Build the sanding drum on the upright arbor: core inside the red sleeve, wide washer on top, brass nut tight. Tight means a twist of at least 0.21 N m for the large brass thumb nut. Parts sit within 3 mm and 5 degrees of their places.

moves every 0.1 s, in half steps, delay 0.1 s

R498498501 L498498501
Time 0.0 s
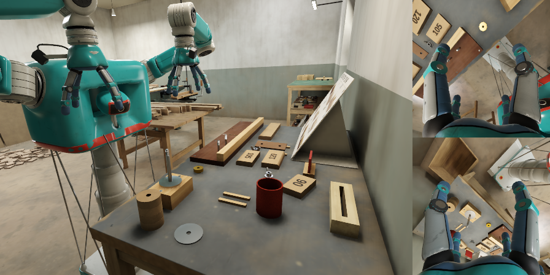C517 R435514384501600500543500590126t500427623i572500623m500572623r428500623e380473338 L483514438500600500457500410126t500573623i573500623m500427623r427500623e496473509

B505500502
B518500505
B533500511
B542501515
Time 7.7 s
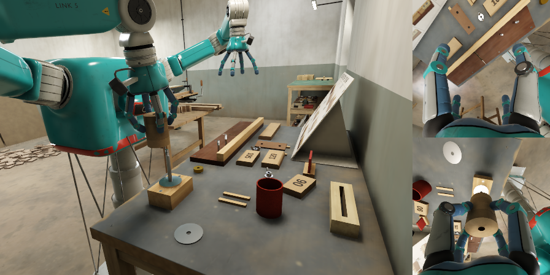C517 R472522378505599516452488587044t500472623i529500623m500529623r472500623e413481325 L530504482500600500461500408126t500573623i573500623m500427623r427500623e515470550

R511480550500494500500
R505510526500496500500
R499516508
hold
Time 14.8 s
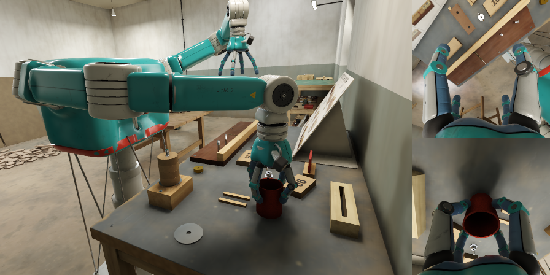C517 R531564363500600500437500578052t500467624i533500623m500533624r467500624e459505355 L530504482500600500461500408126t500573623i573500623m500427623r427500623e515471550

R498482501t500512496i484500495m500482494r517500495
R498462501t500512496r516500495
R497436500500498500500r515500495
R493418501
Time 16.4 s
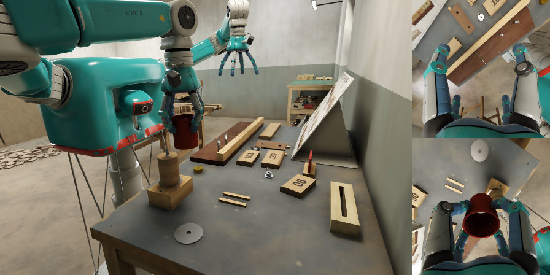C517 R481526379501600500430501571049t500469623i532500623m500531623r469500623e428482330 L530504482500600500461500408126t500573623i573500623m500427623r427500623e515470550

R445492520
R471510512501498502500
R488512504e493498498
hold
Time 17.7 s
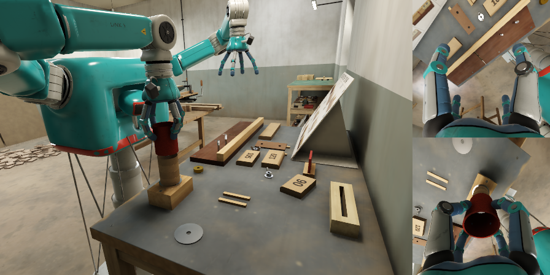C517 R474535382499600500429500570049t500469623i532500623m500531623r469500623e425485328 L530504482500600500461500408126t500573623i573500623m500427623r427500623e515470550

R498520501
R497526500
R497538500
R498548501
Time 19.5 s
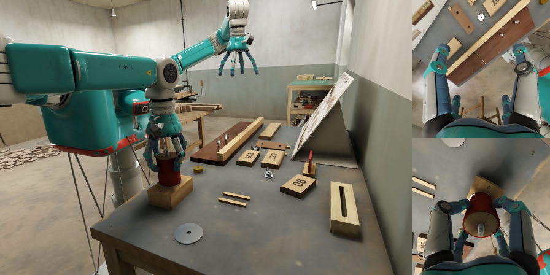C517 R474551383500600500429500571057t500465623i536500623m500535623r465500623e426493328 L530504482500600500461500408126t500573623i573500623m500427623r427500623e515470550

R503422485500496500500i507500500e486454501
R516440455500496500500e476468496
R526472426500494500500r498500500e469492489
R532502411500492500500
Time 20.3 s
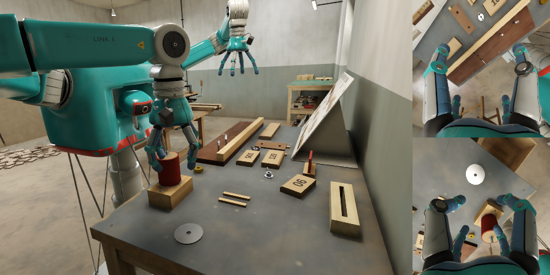C517 R483542358499600500424499565074t500456623i543500623m500544623r456500623e418490325 L530504482500600500461500408126t500573623i573500623m500427623r427500623e515471550

R515570458499494498500
R508562481
R501542494
R497520500
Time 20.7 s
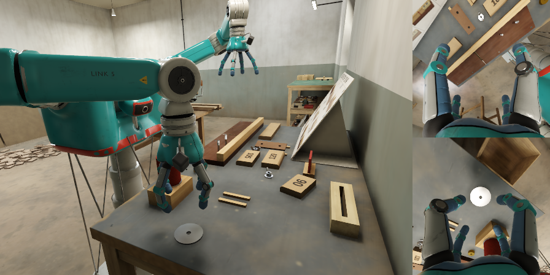C517 R487557347500600500421500561074t500456623i543500623m500544623r456500623e418498324 L530504482500600500461500408126t500573623i573500623m500427623r427500623e515471550

hold
hold
hold
R498496501
hold
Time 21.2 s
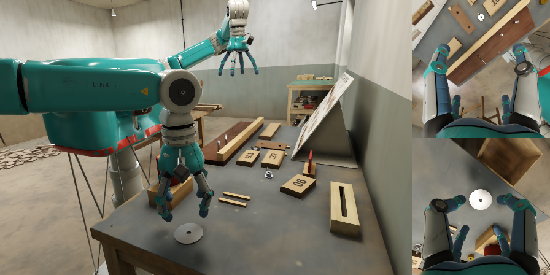C517 R487559347500600500421500562074t500456623i543500623m500544623r456500623e418498324 L530504482500600500461500408126t500573623i573500623m500427623r427500623e515471550

hold
R500510500t500501500i498500500m500498500r502500500
R500524500t500505499i493500499m500493499r507500499e503506500
R499540498t500503500i497500500m500497500r503500500
R500548497t500503500i496500500m500496500r504500500
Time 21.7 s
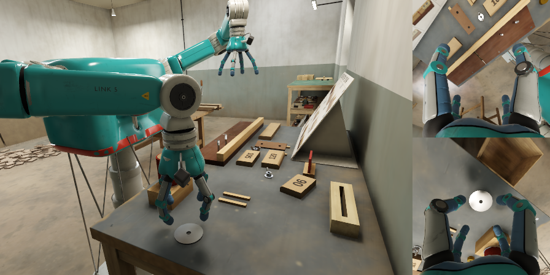C517 R487563347500600499421500561069t500459623i540500623m500541623r460500623e419500324 L530504482500600500461500408126t500573623i573500623m500427623r427500623e515471550

R499546498t500507499i490500499m500490498r510500499
R499536498t500502500i497500500m500497500r503500500
R498526501502500499500i501500500m500501500r499500500
R498516501i505500501
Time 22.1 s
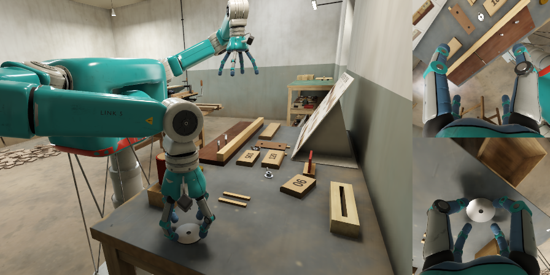C517 R487572347500600500421500561058t500463622i534500622m500535622r466500622e420504324 L530504482500600500461500408126t500573623i573500623m500427623r427500623e515471550

R497506500500500500500
hold
Rt500499501i503500501
Ri504500501
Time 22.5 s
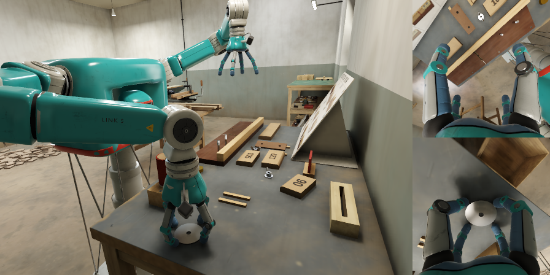C517 R487574347500600500421500561063t500462623i537500623m500538623r462500623e420504324 L529504482500600500461500408126t500573623i573500623m500427623r427500623e515471550

Rt500503501i497500501m500496501r503500501
Rt500512500i489500500m500488500r511500500
Ri488500500
R498504501t500514500i488500500m500487500r512500500
Rt500502499i497500499m500498499r501500499
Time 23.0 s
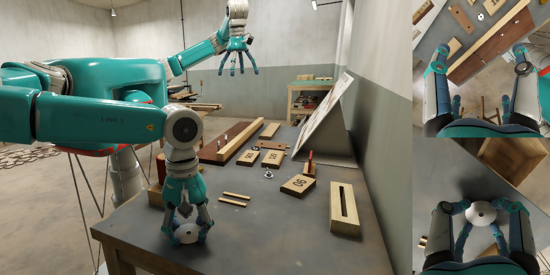C517 R487574347500600500421500561048t500470624i530500623m500531623r469500623e420504324 L529504482500600500461500408126t500573623i573500623m500427623r427500623e515471550

R498504501t500507497i491500497m500490497r509500497
Rt500508496i487500495m500486495r513500496
Rt500509497i485500495m500485495r514500496
Rt500510497i484500495m500483495r515500496
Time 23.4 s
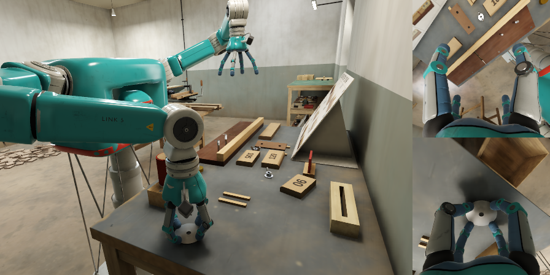C517 R487573347500600500421500561043t500474623i529500623m500530623r471500623e420504324 L529504482500600500461500408126t500573623i573500623m500427623r427500623e515471550

Rt500511496i483500494m500482494r517500494
Ri482500494m500481494
R497502500
R497490500500498500500
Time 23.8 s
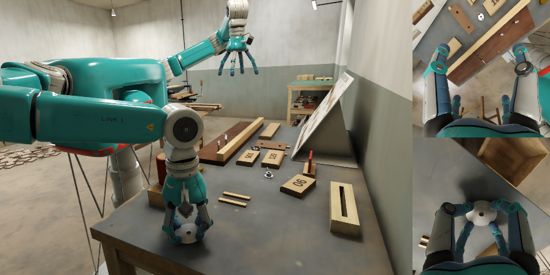C517 R487573347500600500421500561043t500474623i529500623m500530623r471500623e420504324 L529504482500600500461500408126t500573623i573500623m500427623r427500623e515471550

R497474500500496500500
R498444501500496500500
R498420504500494500500
R497408510500492500500t500509497r514500495
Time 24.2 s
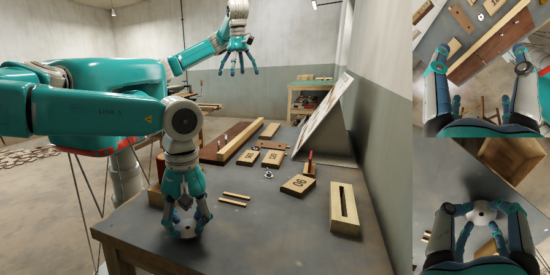C517 R487566347500600500420500559026t500480621i520500621m500520621r480500620e419500324 L530504482500600500461500408126t500573623i573500623m500427623r427500623e515471550

R491408517500492500500t500504499i494500498m500494498r506500499e497454502
R485420537500488500500t500495504i508500505m500508505r493500505
R485452532t500495503i506500504m500506504r493500504
R493484513t500494504i509500505m500509505r492500505
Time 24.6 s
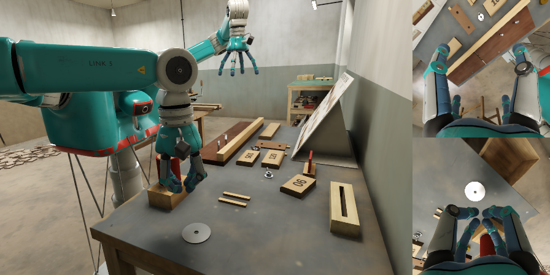C517 R485548352500600500415500553018t500483621i515500620m500514620r485500620e418492324 L530504482500600500461500408126t500573623i573500623m500427623r427500623e515471550

Rt500498501i504500502
Rt500497501i505500502m500506502r496500502
R505502496500502500500t500489500i512500500m500512500r489500500
R511510489500506500500t500481500i520500500m500519500r481500500
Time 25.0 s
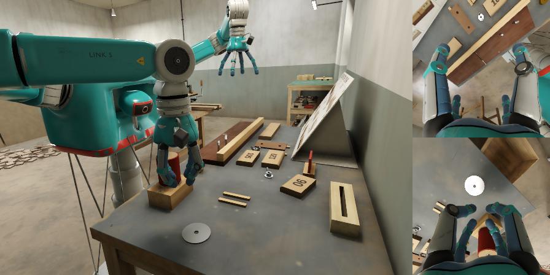C517 R485548353500600500415500553030t500478623i521500623m500522623r478500623e418492324 L530504482500600500461500408126t500573623i573500623m500427623r427500623e515471550

R520526480500510500500t500480500i521500500m500521500r479500500
R526542475500514500500m500515500r485500500
R521544481500514500500
R509534493499510498500
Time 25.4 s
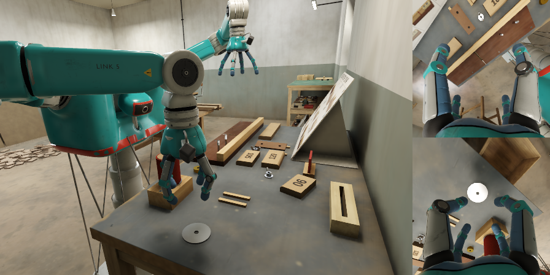C517 R490555348499600500420499560070t500458623i542500623m500541624r459500623e421497325 L530504482500600500461500408126t500573623i573500623m500427623r427500623e515471550

R500520497
R498506501500502500500
hold
hold
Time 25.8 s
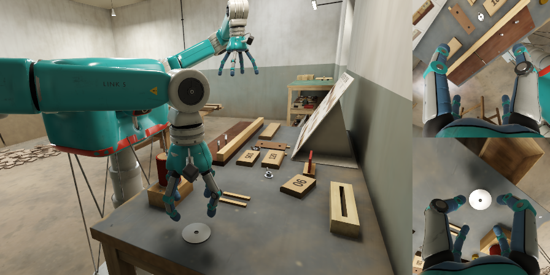C517 R490559348500600500422500563073t500457623i543500623m500543623r457500623e422498325 L529504482500600500461500408126t500573623i573500623m500427623r427500623e515471550

hold
R497510500t500502500i498500500m500498500r502500500
R499524498i497500500m500497500r503500500
R500540497t500506499i491500499m500491499r509500499
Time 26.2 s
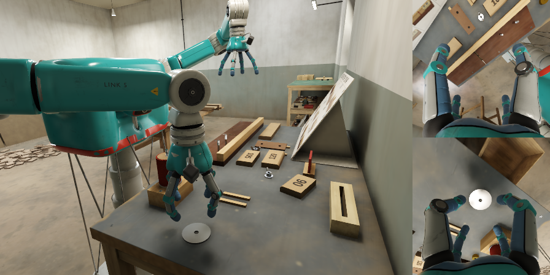C517 R490561348500600500422500563072t500457623i543500623m500543623r457500623e422500325 L530504482500600500461500408126t500573623i573500623m500427623r427500623e515471550

R503548498t500501500i499500500m500499500r501500500
R500546500t500505499i493500499m500493499r507500499
R500536500t500501500i501500500m500501500r499500500
R499526498
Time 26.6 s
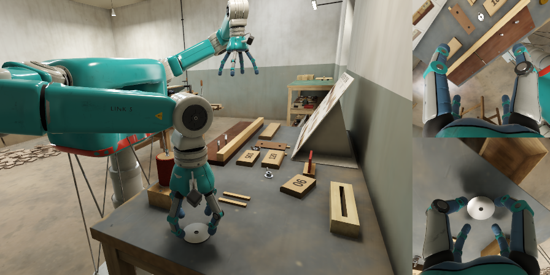C517 R491571347499600500422499563063t500461623i538500623m500537623r463500623e423505325 L530504482500600500461500408126t500573623i573500623m500427623r427500623e515471550

R500516500
R498508501
Ri500500501
hold
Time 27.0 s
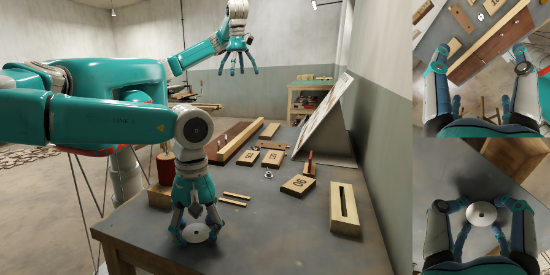C517 R491574347500600500422500563063t500462623i539500622m500538623r462500623e423506326 L529504482500600500461500408126t500573623i573500623m500427623r427500623e515471550

R497502502500500500500
Rr498500501
hold
Rt500504501i496500501m500496501r503500501
Rt500511500i488500500m500488500r511500500
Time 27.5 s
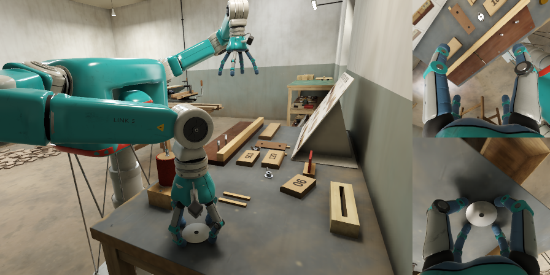C517 R491574347500600499422500563064t500462623i539500623m500539623r462500623e423506326 L529504482500600500461500408126t500573623i573500623m500427623r427500623e515471550

Rt500511500r512500500
Rt500512500i487500500m500487500r512500500
Rt500503500i487500500m500501500r506500500
Rt500504499i494500498m500493498r507500498
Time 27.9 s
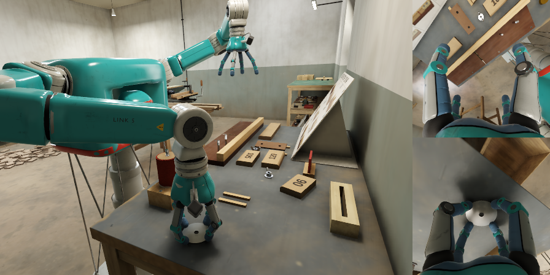C517 R491573347500600500422500563044t500473623i530500624m500530624r470500624e423505326 L529504482500600500461500408126t500573623i573500623m500427623r427500623e515471550

Rt500508497i487500495m500486495r513500495
Ri487500495m500485495r514500495
Rt500509497i486500495m500484495r516500495
Rt500510496i484500494m500482494r517500494
Rt500511496i483500494m500481494r518500494
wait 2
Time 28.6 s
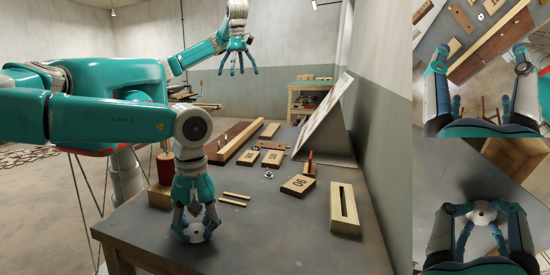C517 R491573347500600500422500563042t500474623i529500623m500529623r471500623e423505326 L529504482500600500461500408126t500573623i573500623m500427623r427500623e515471550

R497492500
R497476500500498500500
R500444500499494498500e496466498
R498420504500494500500
R493410513500494500500
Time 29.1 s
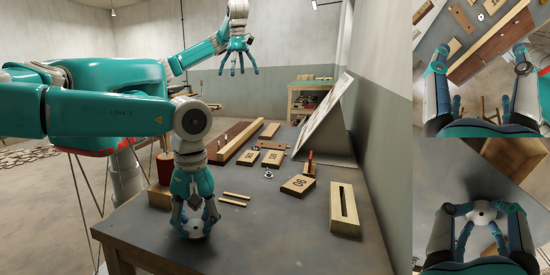C517 R491566347500600500421500561041t500474623i529500623m500529624r472500624e422500325 L530503482500600500461500408126t500573623i573500623m500427623r427500623e515470550

R485410527500492500500
R476420544500486500500
R468434563500482500500
R463444572500480500500
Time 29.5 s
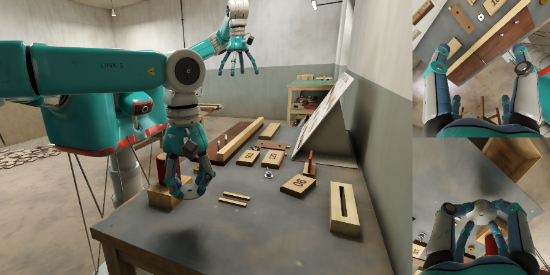C517 R487548354500600500416500554041t500474623i529500623m500529624r472500624e420492325 L530504482500600500461500408126t500573623i573500623m500427623r427500623e515471550

R461448576500480500500
R461452576501480502500
R462454578501478502500e513470510
R463462572500480500500e517476512
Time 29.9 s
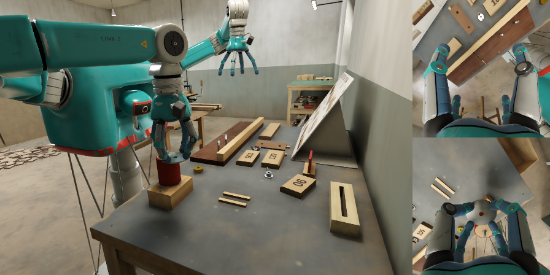C517 R479538371500600500409500541041t500474623i529500623m500529624r472500624e422487327 L530504482500600500461500408126t500573623i573500623m500427623r427500623e515471550

R466476564500484500500e519486511
R478500540501488502500
R491518517
R497516505500498500500
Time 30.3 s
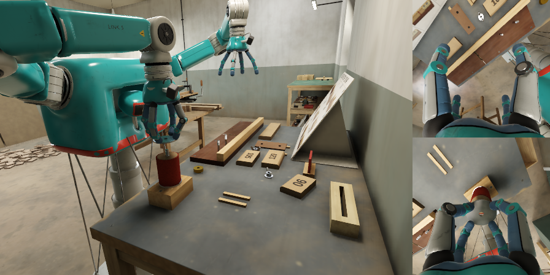C517 R473535382500600500405500530041t500474623i529500623m500529624r472500624e425486328 L530504482500600500461500408126t500573623i573500623m500427623r427500623e515471550

hold
hold
hold
hold
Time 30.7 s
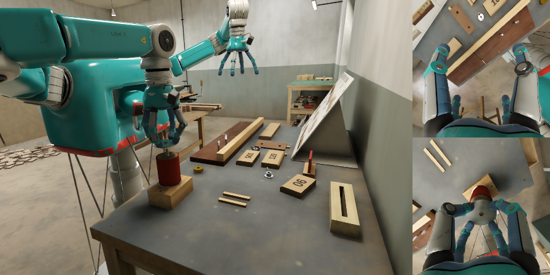C517 R473537382500600500404500530041t500474623i529500623m500529624r472500624e425486328 L530504482500600500461500408126t500573623i573500623m500427623r427500623e515471550

hold
R500502500
R500506500
R498508501
R498508501
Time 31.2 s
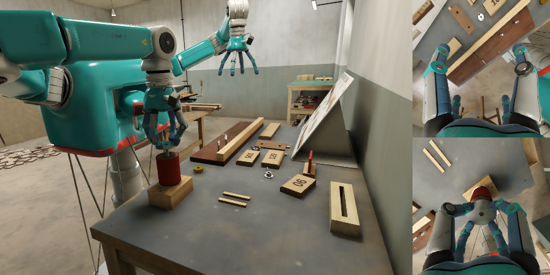C517 R474538382500600500405500530041t500474623i529500623m500529624r472500624e425487328 L530504482500600500461500408126t500573623i573500623m500427623r427500623e515471550

R498510501
R498510501
R498508501
R498508501
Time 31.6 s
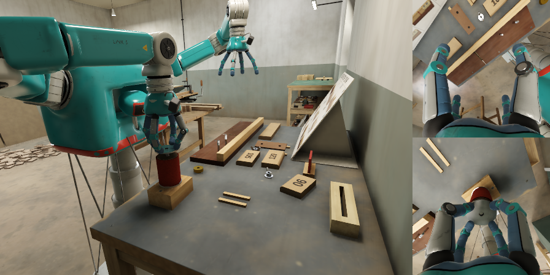C517 R474541382500600500405500530041t500474623i529500623m500529624r472500624e426489328 L530504482500600500461500408126t500573623i573500623m500427623r427500623e515471550

R498508501
R498508501
R498508501
R497508500
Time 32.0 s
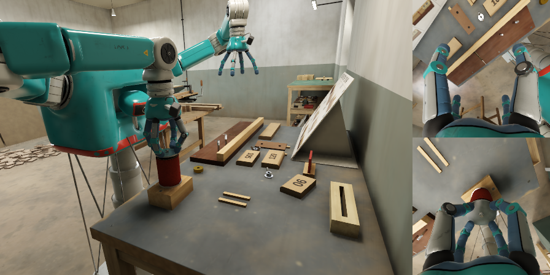C517 R474543382500600500405500530041t500474623i529500623m500529624r472500624e426490328 L530504482500600500461500408126t500573623i573500623m500427623r427500623e515471550

R497508500
hold
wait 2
R500498500
hold
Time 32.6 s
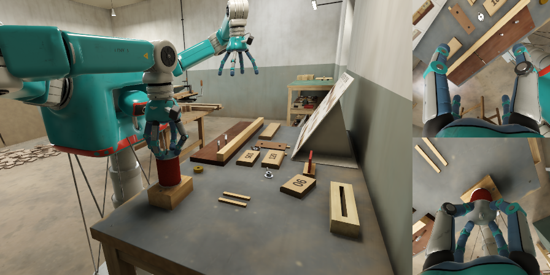C517 R474544382500600500405500530041t500474623i529500623m500529624r472500624e426490328 L529504482500600500461500408126t500573623i573500623m500427623r427500623e515471550

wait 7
R498502501t500507497i488500495m500486495r513500495
Rt500498499i498500498m500497498r503500498
R497500500500502500500t500491500i506500499m500506499r494500499
R500488500500500500500t500489501i508500500m500508500r491500500
R501472504500498500500t500489501i509500501m500510500r490500500
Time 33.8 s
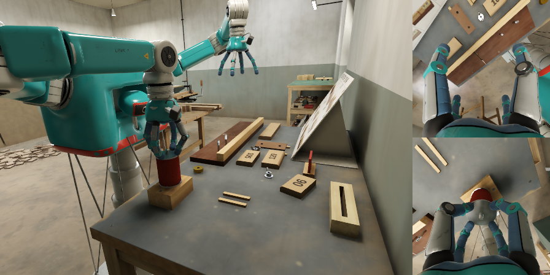C517 R474544382500600500405500530043t500472622i529500622m500529623r471500623e426490328 L529504482500600500461500408126t500573623i573500623m500427623r427500623e515471550

R507458522500496500500t500495500i505500500m500505500r494500500
R518456542500492500500i502500500r498500500
R528480562500486500500
R533508578500480500500t500501500
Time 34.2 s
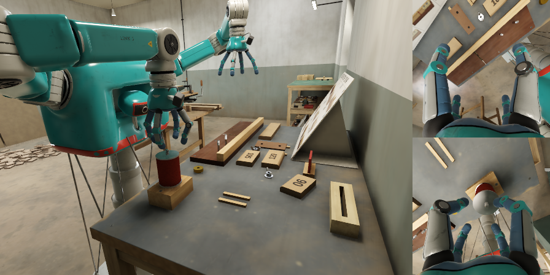C517 R477537389500600500403500525061t500463623i537500623m500537623r463500623e434488333 L529504482500600500461500408126t500573623i573500623m500427623r427500623e515471550

R535522584500476500500
R536526581502476499500
R533534578502478499500e563520555
R530544571500482497500e556522555
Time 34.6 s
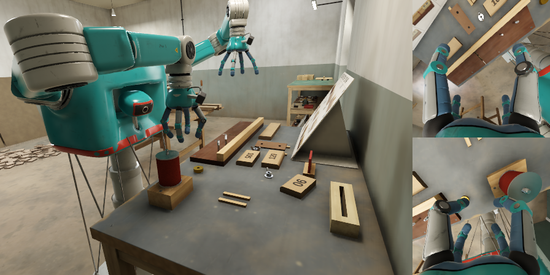C517 R485542407500600500400500508060t500463623i537500623m500537623r463500623e450492345 L530504482500600500461500408126t500573623i573500623m500427623r427500623e515471550

R521556552499484498500e540532542 Le500500500
R512564531500488500500e523540523
R504554512502492499500e509534508
R500536503502494499500
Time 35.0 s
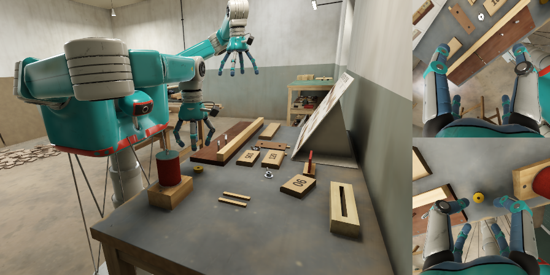C517 R489555416500600500400500497060t500464623i537500623m500537623r463500623e457499351 L530504482500600500461500408126t500573623i573500623m500427623r427500623e515471550

R497516502
hold
hold
hold
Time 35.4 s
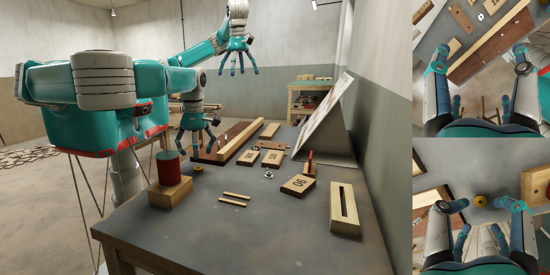C517 R489559417500600500400500495060t500464623i537500623m500537623r463500623e457500351 L530504482500600500461500408126t500573623i573500623m500427623r427500623e515471550

R500512500t500504500i496500500m500496500r504500500
R502530499t500505500i495500500m500495500r505500500
R503546500r505500500
R504552502t500504500i495500500m500495500r505500500
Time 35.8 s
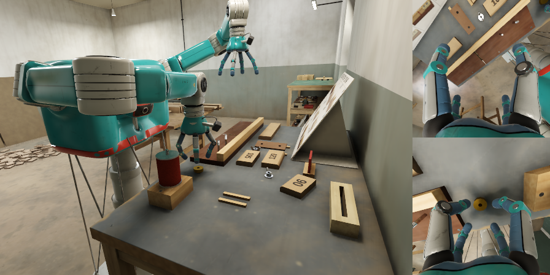C517 R489565416500600500400500496052t500468623i533500623m500533623r467500623e457504352 L530504482500600500461500408126t500573623i573500623m500427623r427500623e515471550

R501546502t500504500i496500500m500495500r505500500
R498534501t500502499i496500499m500496499r504500499
R497516500t500506498i491500497m500491497r510500497
Rt500501500i499500500m500498500r502500500
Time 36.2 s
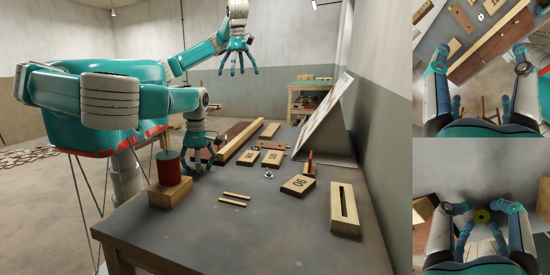C517 R490573416500600500400500495043t500472622i528500622m500528622r472500622e457509352 L530504482500600500461500408126t500573623i573500623m500427623r427500623e515471550

R498496501t500504500i495500499m500494499r506500499
Rt500498502i503500502m500503502r497500502
Rt500502501i499500501m500499501r502500501
Rt500503501i498500501m500498501r503500501
Rt500505500
R500498500t500505500i496500500m500496500r505500500
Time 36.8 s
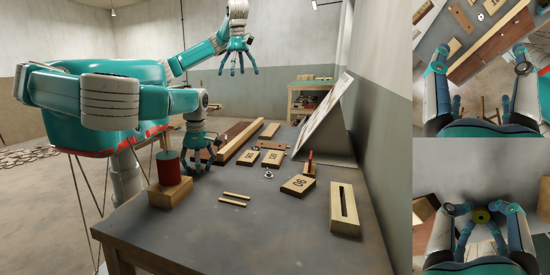C517 R490573417500600500400500496036t500475623i525500623m500524623r476500623e457509352 L530504482500600500461500408126t500573623i573500623m500427623r427500623e515471550

R500498500500502500500t500505500i496500500m500496500r505500500
Rt500505500i496500500m500496500r505500500
Rt500501500i496500500m500501500r500500499
Rt500504498i496500498m500495498r505500497
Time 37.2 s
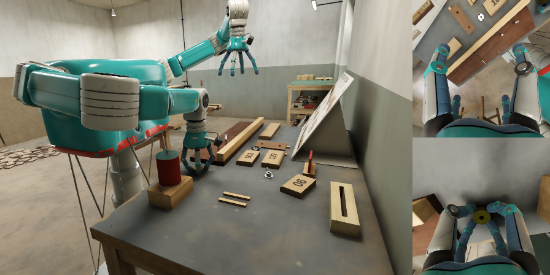C517 R490573417500600500400500496029t500480624i522500623m500522623r479500624e457509352 L530504482500600500461500408126t500573623i573500623m500427623r427500623e515471550

R497498500500502500500t500508496i489500495m500488495r512500494
Rt500512494i485500493m500483492r518500492
R498494501t500509496i489500495m500487495r514500495
R498480501r513500495
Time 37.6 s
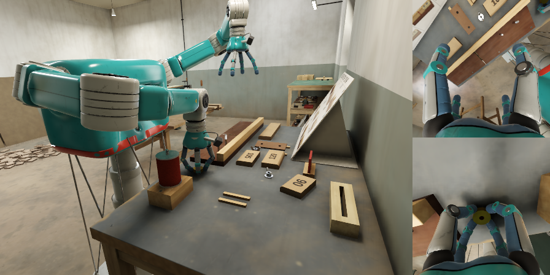C517 R490573416500600500400500497026t500481623i520500622m500520622r481500622e457509352 L530504482500600500461500408126t500573623i573500623m500427623r427500623e515471550

R498460501499496498500
R499434498500494500500
R495412494500492500500
R487404477500488500500t500509496i488500495m500487494r514500494
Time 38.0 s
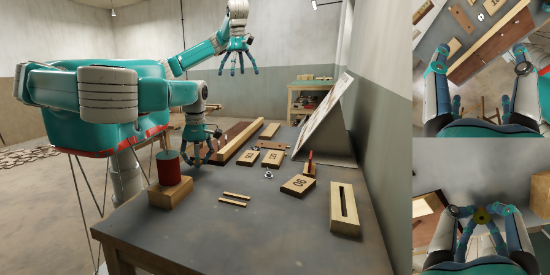C517 R490563416500600500400500494026t500481623i520500622m500521623r481500623e456502351 L530504482500600500461500408126t500573623i573500623m500427623r427500623e515471550

R478408459500484500500t500510495i487500494m500485493r515500493e469444466
R469420438500480500500t500511495i485500493m500483492r517500492e452450451 Le498494504
R462434426500474500500t500512494i484500492r518500491e436464441
R457442419498472501500e429474441
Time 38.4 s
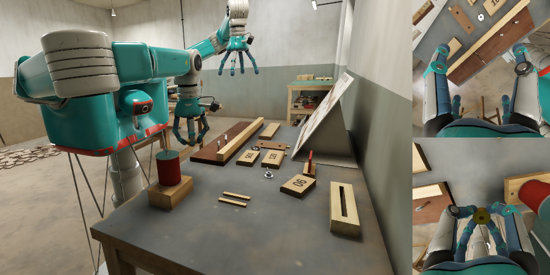C517 R485545406501600500402501481026t500481623i520500622m500520623r481500623e446492341 L529504482500600500461500408126t500573623i573500623m500427623r427500623e515470550

R460442420500472500500i484500493e424470448
R460444422500474500500
R463450430500476500500
R473478450498482501500
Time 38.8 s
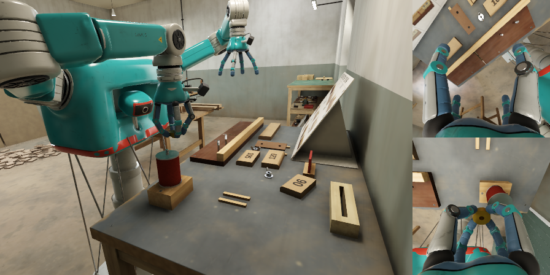C517 R476533388501600500408501461026t500481622i520500622m500520623r481500623e429486330 L530504482500600500461500408126t500573623i573500623m500427623r427500623e515470550

R486502473498490501500
R496508488
R498502497500498500500
hold
